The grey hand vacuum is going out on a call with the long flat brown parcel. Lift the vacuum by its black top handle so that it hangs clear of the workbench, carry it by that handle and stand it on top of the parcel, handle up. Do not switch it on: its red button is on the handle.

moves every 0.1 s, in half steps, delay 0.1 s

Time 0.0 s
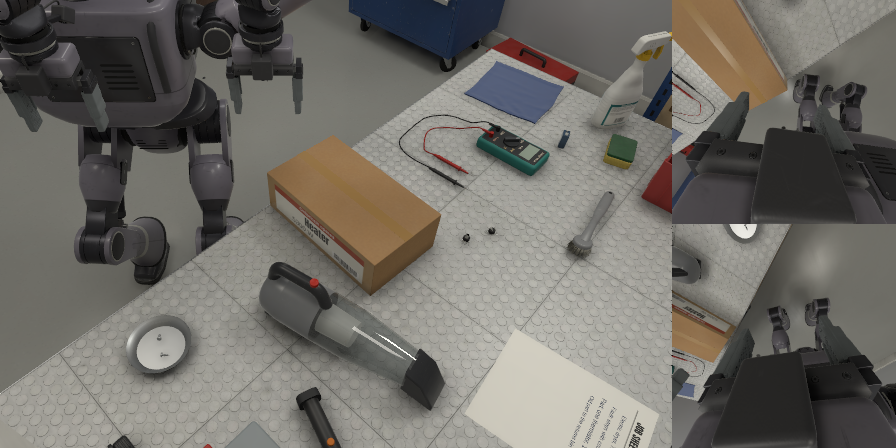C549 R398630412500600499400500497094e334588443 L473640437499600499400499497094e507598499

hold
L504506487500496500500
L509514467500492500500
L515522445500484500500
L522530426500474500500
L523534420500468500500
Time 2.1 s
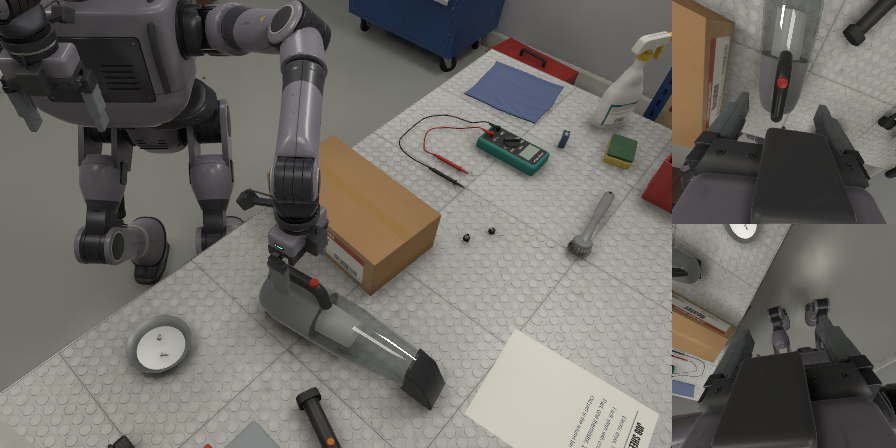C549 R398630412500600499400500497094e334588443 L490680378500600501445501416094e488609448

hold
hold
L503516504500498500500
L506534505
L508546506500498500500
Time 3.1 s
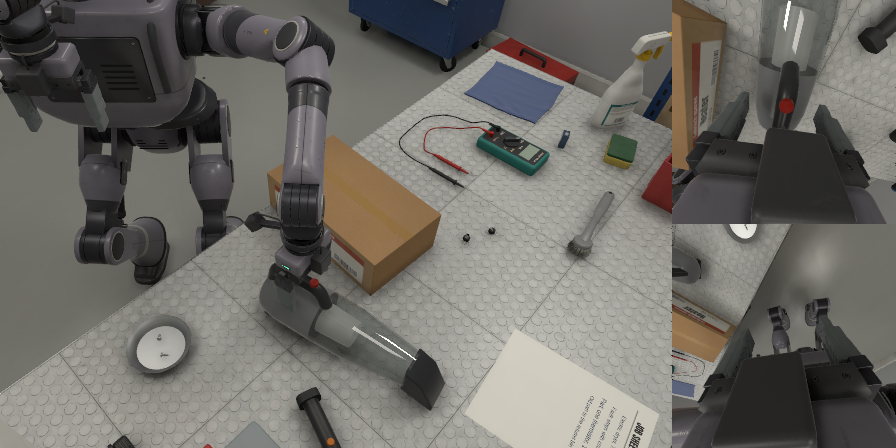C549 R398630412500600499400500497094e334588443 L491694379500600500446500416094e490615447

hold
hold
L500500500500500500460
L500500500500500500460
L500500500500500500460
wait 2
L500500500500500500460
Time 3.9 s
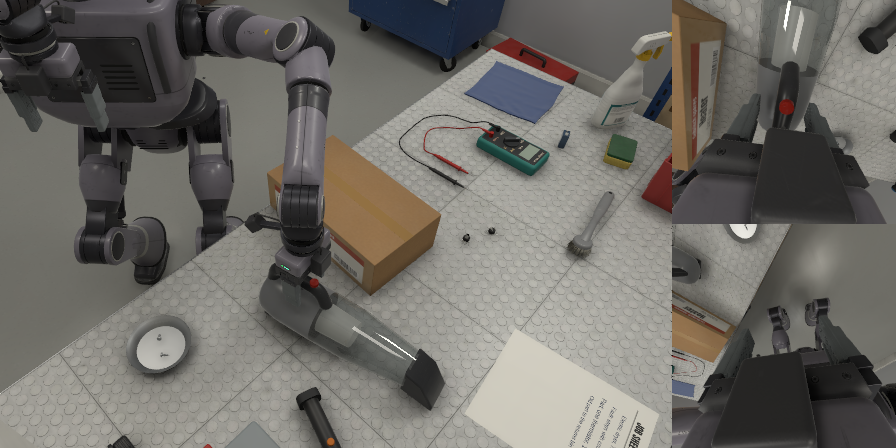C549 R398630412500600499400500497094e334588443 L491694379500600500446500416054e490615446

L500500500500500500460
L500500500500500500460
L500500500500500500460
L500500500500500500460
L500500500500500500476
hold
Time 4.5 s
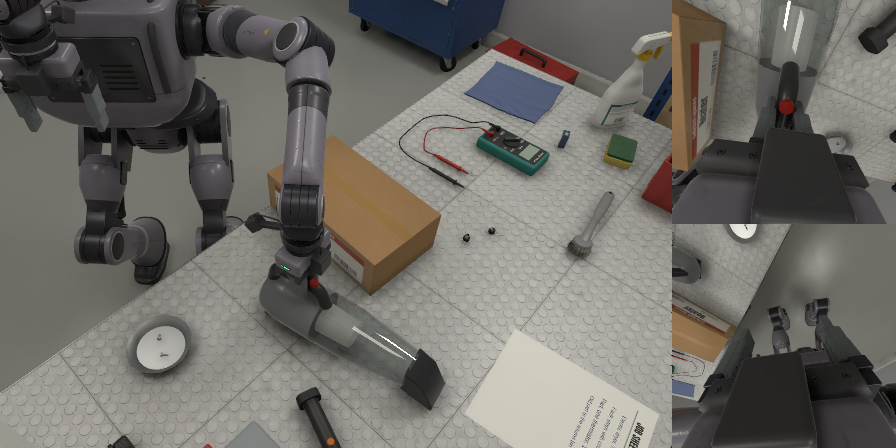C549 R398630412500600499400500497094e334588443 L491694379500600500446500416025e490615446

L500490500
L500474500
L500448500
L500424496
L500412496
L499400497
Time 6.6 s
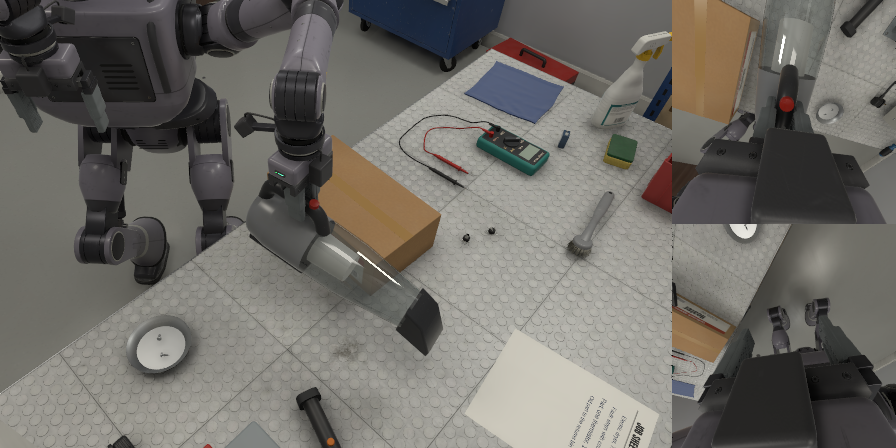C549 R398630412500600500400500497094e334588443 L491650391500600499444500417025e494598462

L497476607501508498500
L498480610500510500500
L498484610498510499500
L498488610499510497500
L498492610501508498500
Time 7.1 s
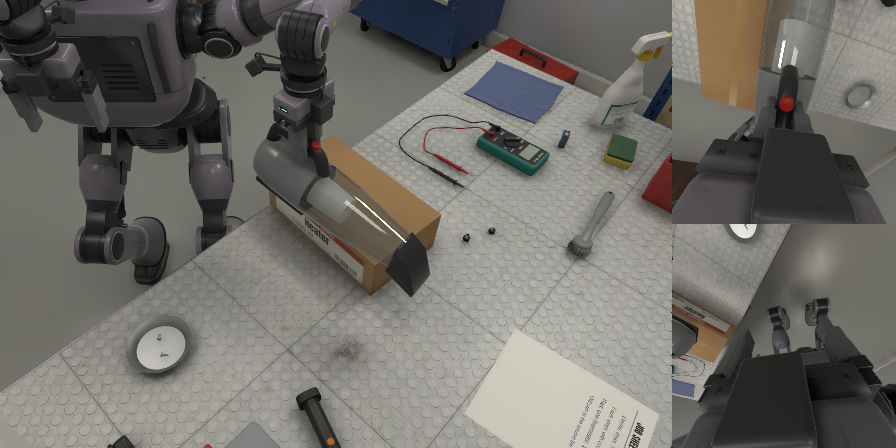C549 R398630412500600500400500497094e334588443 L490647420500600499437499422025e509603488

L497494603500508500500
L497496576498506499500e523580535
L497496547499504497500e508538524
L500494533499502497500e501510529
L502494534499502497500e499500535
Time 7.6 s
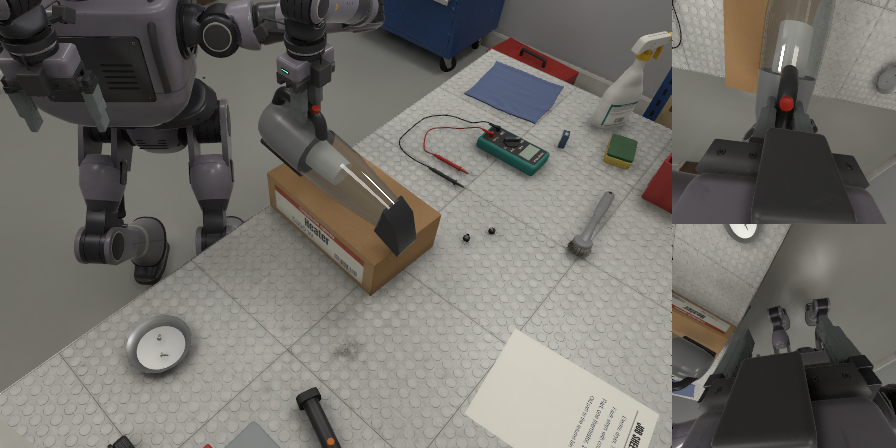C549 R398630412500600500400500497094e334588443 L489647443500600500432500427025e517624501

L502494534497502496500e496494540
L500494533497502496500e492482549
L499496544497502496500e483468572
L499506571497504496500e458444615
L498520583e438440634
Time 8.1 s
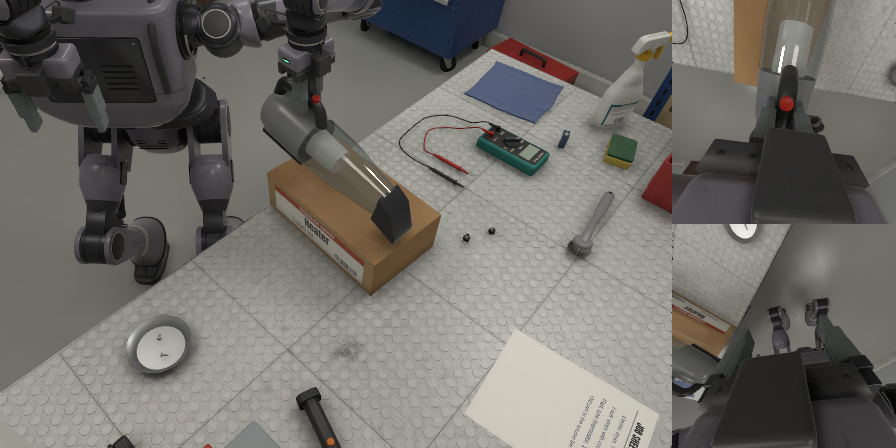C549 R398630412500600500400500497094e334588443 L489648452500600501430500429025e515621514

L498534565e444462599
L499542535
L501544512
L502546505
L502542501
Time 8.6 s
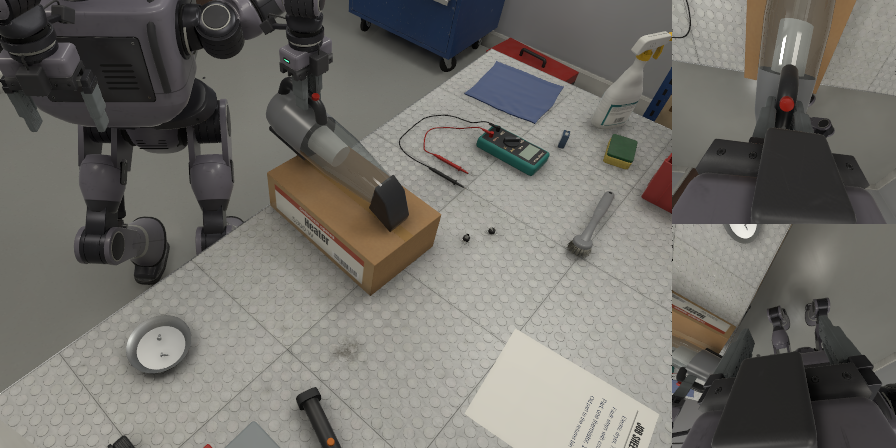C549 R398630412500600499400500497094e334588443 L489660466502600498428500430025e503613537

L499532502
L499512502
hold
hold
hold
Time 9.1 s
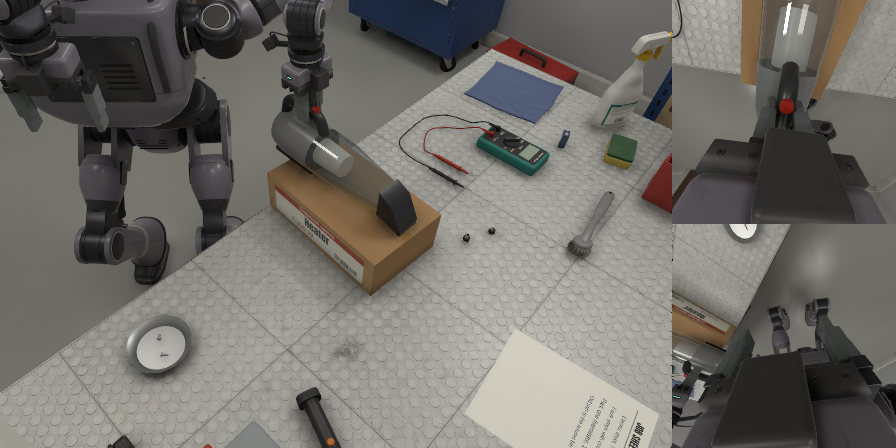C549 R398630412500600499400500497094e334588443 L489667466501600498428500430025e503613538

L500500500503500504540
L500500500503500504540
L500500500503500504540
L500500500501500503540
L500500500502500501540
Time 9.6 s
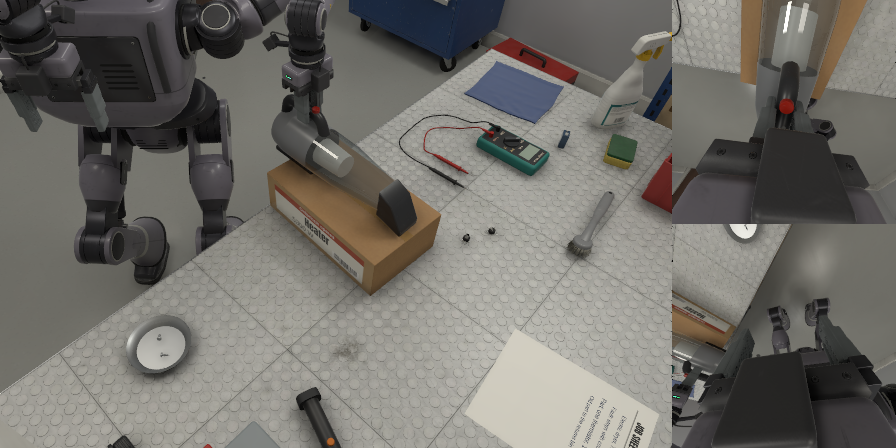C549 R398630412500600499400500497094e334588443 L489667466501600499428500430036e503613538

L499500502502500501540
L499500502502500501529
L500500500
hold
hold
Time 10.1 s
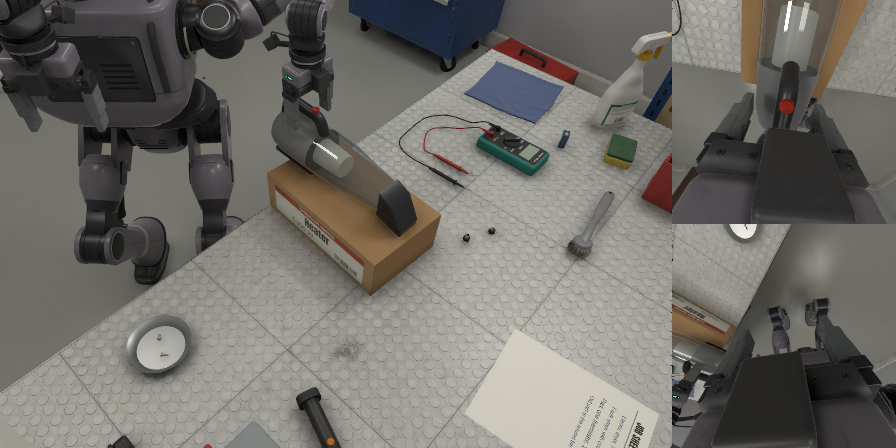C549 R398630412500600499400500497094e334588443 L489667466500600500428500430094e503613537

L500492500
L500476500
L498454499
L498434499
L497422501499500502500
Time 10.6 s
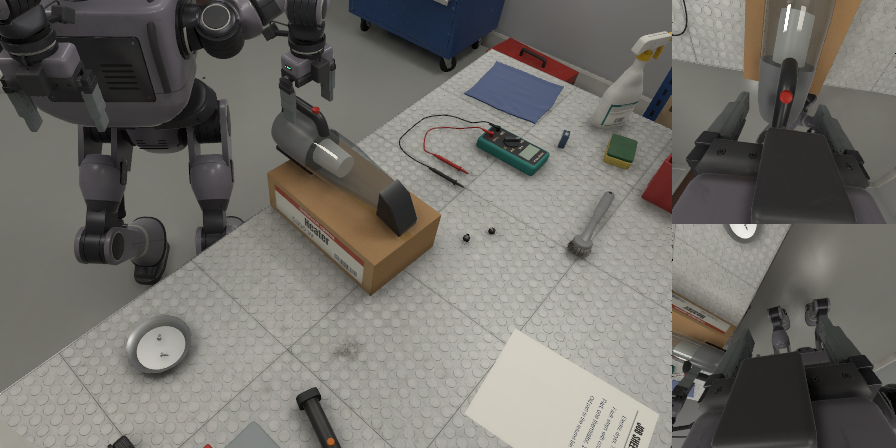C549 R398630412500600499400500497094e334588443 L489660466500600500428500430094e504613537

L497416501e487466494
L498420499e481454493
L498436499e479456497
L500456500e479462501
L500480500e487478500
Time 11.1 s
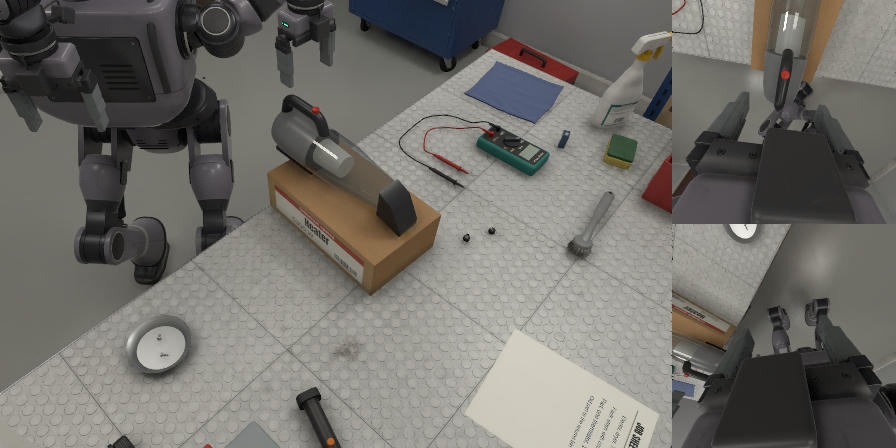C549 R398630412500600499400500497094e334588443 L489640467500600500429500430094e500604535

hold
L501500498
hold
L500500500
hold
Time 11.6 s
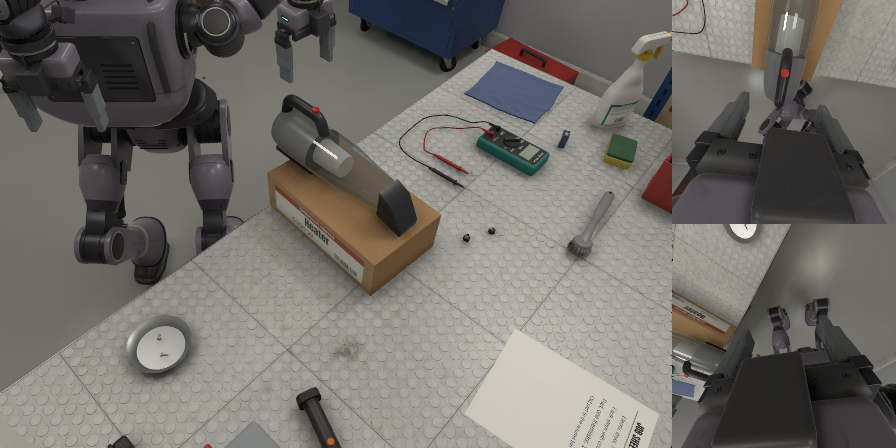C549 R398630412500600499400500497094e334588443 L489638466500600500429500430094e499602535

hold
hold
hold
hold
hold
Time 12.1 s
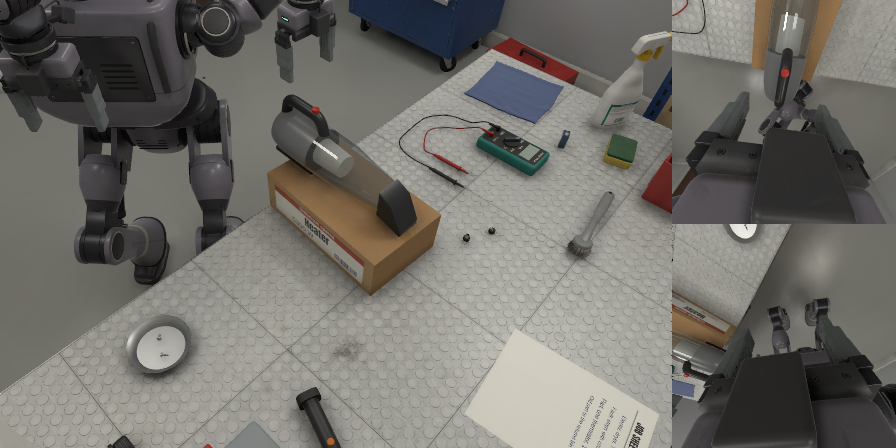C549 R398630412500600499400500497094e334588443 L489638467500600500429500430094e499602535

done
